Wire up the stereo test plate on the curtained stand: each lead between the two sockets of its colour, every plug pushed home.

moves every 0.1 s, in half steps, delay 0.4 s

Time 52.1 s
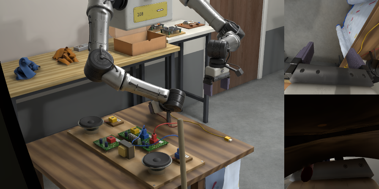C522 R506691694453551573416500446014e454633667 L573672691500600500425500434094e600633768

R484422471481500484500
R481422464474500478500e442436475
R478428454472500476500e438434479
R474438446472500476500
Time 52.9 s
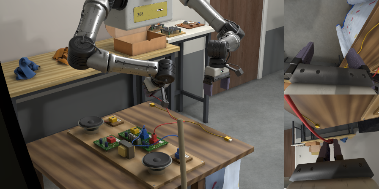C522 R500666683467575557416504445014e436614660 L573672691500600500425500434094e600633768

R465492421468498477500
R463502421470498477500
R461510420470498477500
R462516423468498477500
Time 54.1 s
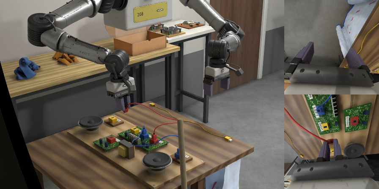C522 R476668635513599491422505438014e400596671 L573672691500600500425500434094e600633768

R472520474475500484500
R483510487483500489500
R495504494
hold
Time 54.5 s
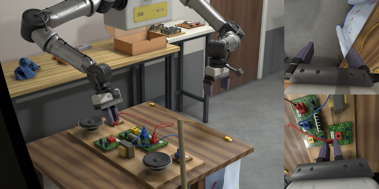C522 R468675623528590468423501436014e394593675 L573672691500600500425500434094e600633768

hold
hold
R500510502
R498520504
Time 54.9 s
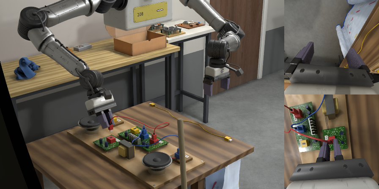C522 R465676621533586461424500435014e392592677 L573672691500600500425500434094e600633768

R498522504
R500520502
R500516500
R500512500
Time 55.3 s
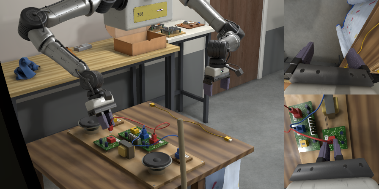C522 R465678622533586461424500436014e392593677 L573672691500600500425500434094e600633768

R500510500
R500508500
R500506502
R500506502
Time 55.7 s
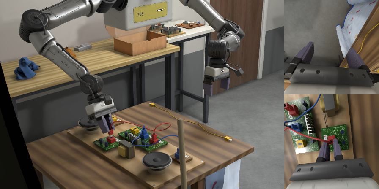C522 R465682622533586461424500436014e394595676 L573672691500600500425500434094e600633768

R500508504502500502500
R500510504
R500510504
hold
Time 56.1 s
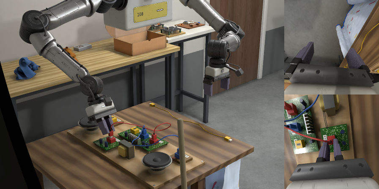C522 R465683622533586461424500436014e394596676 L573672691500600500425500434094e600633768

hold
R499518508504500502500
R499524510
R499532510
R501536512506500504500
R501542516507500507500
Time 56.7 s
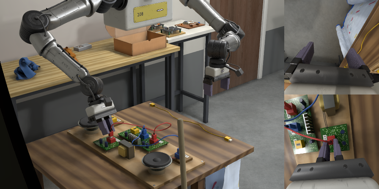C522 R465683622533586461424500436014e394596676 L573672691500600500425500434094e600633768

R500546518
R500542518
R500538518
R499526512508500505500
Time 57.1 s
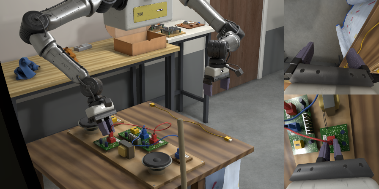C522 R465684622533586460424500436014e394597676 L573672690500600500425500434094e600633768

R499512508506500502500
R500504504504500500500
R500498502502500500500
R500496502
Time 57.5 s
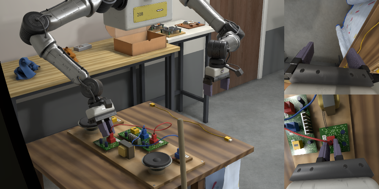C522 R465685622533586460424499435014e394597676 L573672690500600500425500434094e600633768

hold
hold
R500498500500500500510 L502502502
R500500500500500500511 L504502504
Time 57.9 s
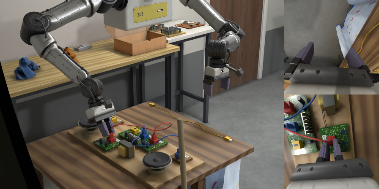C522 R465685622533586461424500435014e395597676 L573672691500600500425500434094e600633768

R500502500 L505500506
R500500502502500500520 L509500507
R498496504 L511500511
R498488506500500500500 L513500513
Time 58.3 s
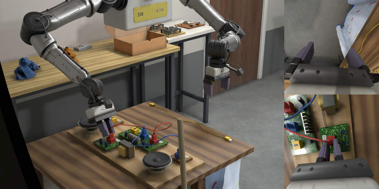C522 R465685622533586461424500435014e395597675 L573672691500600500425500434094e600633768

R497476510498498500500 L515502513
R501466512496492502500 L515502511
R509460511492482505500 L513500511
R517458507485474511500 L515500513
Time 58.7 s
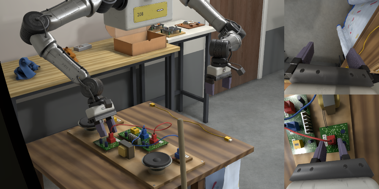C522 R465684623533586461424500435034e394596676 L576672694500600500425500434094e602633771

R528460506483468513500 L517500513
R534464507483468513500 L515500513
R538468505481468512500 L513500511
R542470504481468510500 L511500509
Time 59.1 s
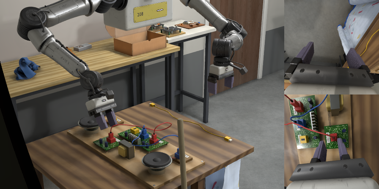C522 R467676625534585460432492427034e391592677 L579672696500600500425500434094e604633774

R544472502483468513500 L507500507
R548472500483468513500 L504500504
R550476500481470512500e519506484
R550478500481470514500e524508482
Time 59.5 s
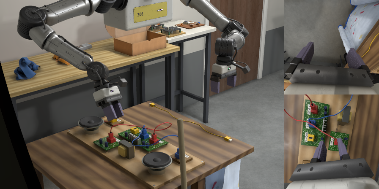C522 R474669626536583457453476415034e392592677 L582672699500600500425500434094e606633776

R554478499481470514500
R554484501481470514500
R556484501481470514500
R556484499481470514500
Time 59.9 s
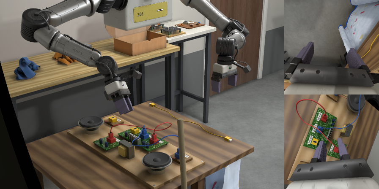C522 R485663626538580454476460411034e397594673 L582672699500600500425500434094e606633777

R558486497481470514500
R558488499479470514500
R558490499479472514500
R558492499479472514500
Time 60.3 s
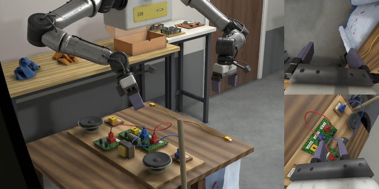C522 R497659626540578451501447416034e403598669 L582672699500600500425500434094e606633777

R560492497479472516500
R562494499479472516500
R562496499479472516500
R560498499479474516500
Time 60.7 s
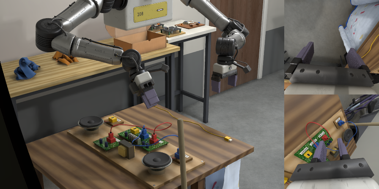C522 R510657626543574449525436428034e412602665 L582672699500600500425500434094e606633777

R560498499479474516500
R560500499478474518500
R560502499478474518500e555502485
R560504499478474518500
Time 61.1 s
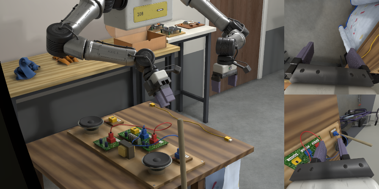C522 R523656625545571446547430446034e423605661 L582672699500600500425500434094e606633777

R560506499478474518500
R560508501479474516500
R558512503479474516500
R558512501476474518500
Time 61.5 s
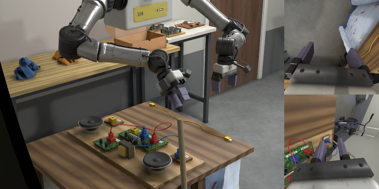C522 R536656625546568444565431469034e435607658 L582672699500600500425500434094e606633777

R558514501476476520500
R556516501476476518500
R554522503476476518500
R552524502476478520500
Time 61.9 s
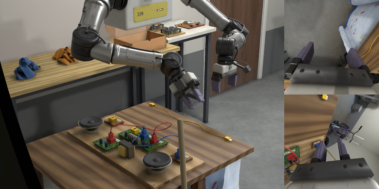C522 R549659625548565442578437494034e447608656 L582672699500600500425500434094e606633777

R552526502476478520500
R548530502476476520500
R542536504476476520500
R538540503476478520500
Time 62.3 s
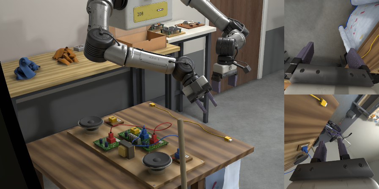C522 R559663625550562439584448516034e457609657 L582672699500600500425500434094e606633777

R534542503476480520500
R528544502476478520500
R518542504476478520500
R510538503476480520500e525506510
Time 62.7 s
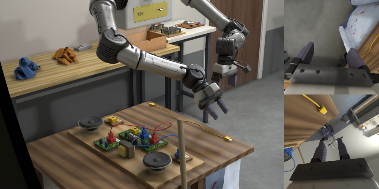C522 R570671626551558437586469541034e471612659 L582672699500600500425500434094e606633777

R504526502480484518500
R504516502485486513500
R502508500491492507500
hold
